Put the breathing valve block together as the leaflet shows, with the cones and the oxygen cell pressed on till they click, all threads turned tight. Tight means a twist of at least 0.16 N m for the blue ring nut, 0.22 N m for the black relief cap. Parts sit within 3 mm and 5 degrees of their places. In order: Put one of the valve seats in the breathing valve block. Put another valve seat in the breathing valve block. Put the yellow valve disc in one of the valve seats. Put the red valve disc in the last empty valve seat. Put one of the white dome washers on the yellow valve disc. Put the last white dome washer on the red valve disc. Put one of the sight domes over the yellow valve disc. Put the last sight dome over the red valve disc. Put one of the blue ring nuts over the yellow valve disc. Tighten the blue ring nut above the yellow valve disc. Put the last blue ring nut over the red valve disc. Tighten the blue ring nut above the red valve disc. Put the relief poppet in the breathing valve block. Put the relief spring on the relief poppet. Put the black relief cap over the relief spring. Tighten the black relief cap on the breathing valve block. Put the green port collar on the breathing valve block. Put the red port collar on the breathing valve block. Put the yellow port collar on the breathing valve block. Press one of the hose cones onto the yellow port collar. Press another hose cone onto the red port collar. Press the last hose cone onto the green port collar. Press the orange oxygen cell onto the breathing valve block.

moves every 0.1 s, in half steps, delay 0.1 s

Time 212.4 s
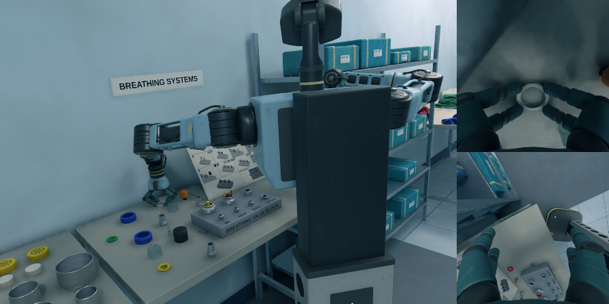C515 R604575567500600500527500404112t519434631i519566631m481566631r481434631e665532523 L422636560500600500600500494025t519521609i519479609m481479609r481521609e438551492

Lt500494497i500509495m500508495r500491495
Lt500495498i500508496m500507496r500492496
Lt500498499i500504498m500504498r500496498
Lt500498500i500503499m500503499r500497499
hold
L501490499
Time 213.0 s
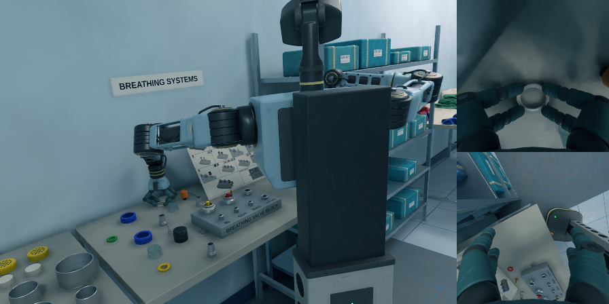C515 R604575567500600500527500404112t519434631i519566631m481566631r481434631e665532523 L422636560500600500600500494022t519519608i519481608m481481608r481520608e438551492

L501474499500502500500i500504498r500496498e497484497
L506442497500508500500t500497498i500505497m500504497r500495497e490472487
L513406493500520500500i500506497m500505497r500494497e483460472
L529382487500530500500t500496498i500507497m500506497r500493497e478452459
L551378479500540500500i500507496m500507496r500493496
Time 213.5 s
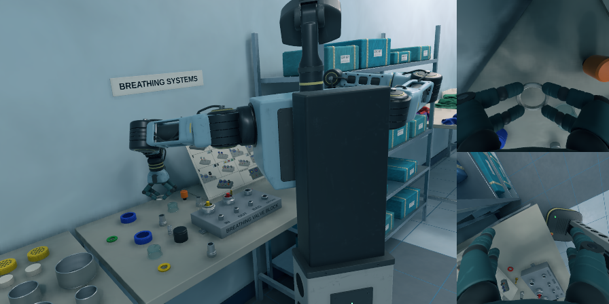C515 R604575567500600500527500404112t519434631i519566631m481566631r481434631e665532523 L423623560500600500599500485022t519519609i519481608m481481608r481520609e435545487

L575388472500548500500t500495497i500508496r500492496
L594408466500552500500i500508495m500508495
L611430460499556499500
L624454456499558499500t500494497i500510495m500509495r500491495
L631472454499560499500t500494496i500510494m500510494r500490494
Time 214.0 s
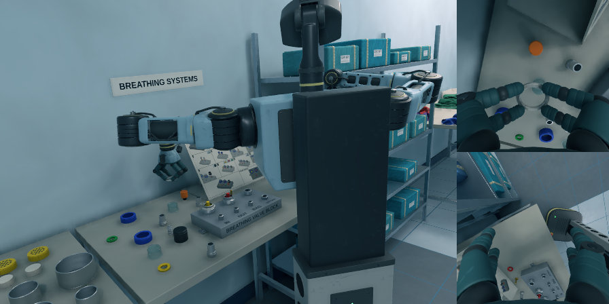C515 R604575567500600500527500404112t519434631i519566631m481566631r481434631e665532523 L442605553499600501587501450021t519519608i519481608m481481608r481520609e432539477

L632486453499560499500
L634494451499558499500t500496497i500507496m500507496r500493496
L634500451499556499500t500498499i500504498m500503498r500496498
L634504451499552499500r500497498
L635510453497546497500e510492538
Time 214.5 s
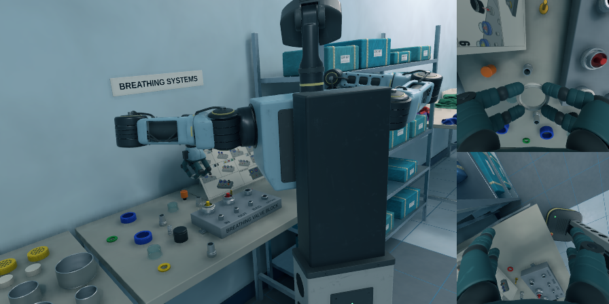C515 R604575567500600500527500404112t519434631i519566631m481566631r481434631e665532523 L470604543499600501560501420022t519519608i519481609m481480608r481520608e432539477

L620514457497538497500r500496498
L590518467499526499500m500505498r500495498
L555518478499516499500t500497498i500506497m500505497r500494497
L527512487t500496498m500506497
Li500507496r500493497
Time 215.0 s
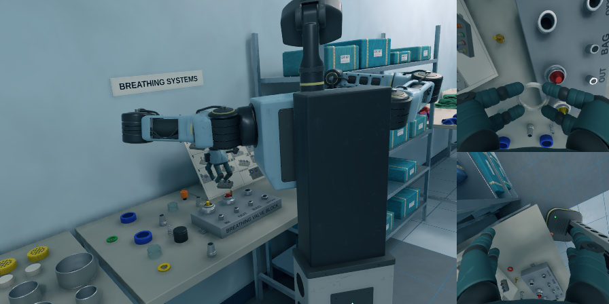C515 R604575567500600500527500404112t519434631i519566631m481566631r481434631e665532523 L487607537499600500544500410022t519519609i519481609m481481609r481520609e434539484

Lt500495497i500508495m500507496r500492496
hold
Li500509495m500509495r500491495
B499499500
Lt500494496i500510494m500510494r500490494 B492495501
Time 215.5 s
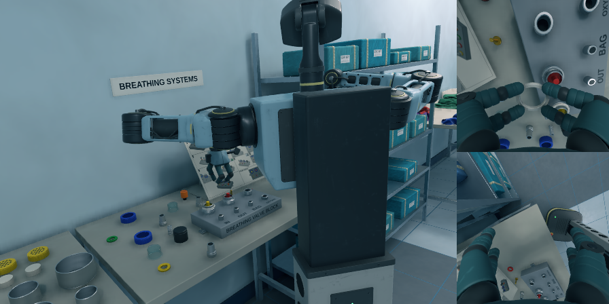C515 R604575567500600500527500404112t519434631i519566631m481566631r481434631e665532523 L487607537500600500543500410021t519519608i519481608m481481608r481520609e434539484

B482488503
Lt500495498i500508496m500507496r500493496 B474483505
Lt500498499i500504498m500503498r500496498 B476485504
B487492502
hold
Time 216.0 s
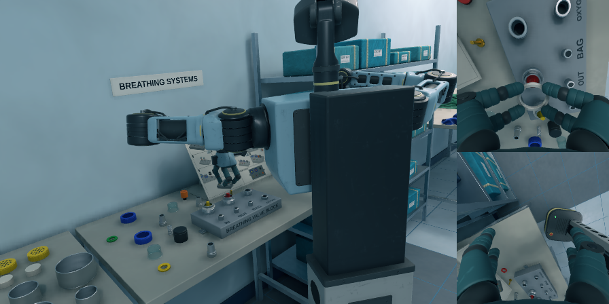C515 R612574556499600501528501404112t519434631i519566631m481566631r481434631e672532515 L495606525499600501544501410021t519519609i519481609m481481609r481520609e441539473

Lt500497499m500504498
Li500506497m500505497r500495497
hold
Lt500496498i500507496m500507497r500493497
hold
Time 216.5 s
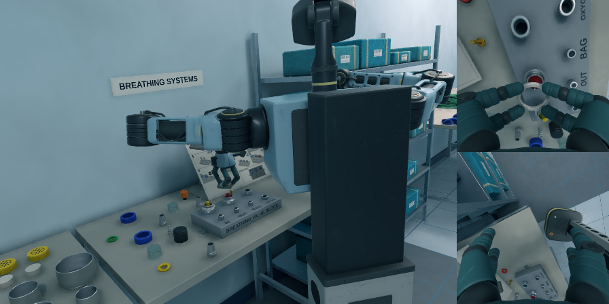C515 R610575559500600500528500404112t519434631i519566631m481566631r481434631e672532516 L494607528500600500544500410021t519519609i519481609m481481608r481520609e441539474

Lt500495497i500508495m500508496r500492496
hold
Lt500494497i500509495m500509495r500491495
Lm500508495
Lt500495497i500508496m500507496r500492496
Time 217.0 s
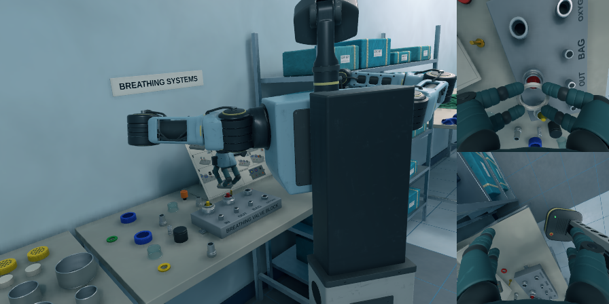C515 R610575559500600500528500404112t519434631i519566631m481566631r481434631e672532516 L494607528500600500545500410021t519519609i519481608m481481609r481519609e441539474

Lt500498499i500504498m500504498r500496498
L500504497
L500514497
L501524496
L501528496t500496498i500505497r500495497
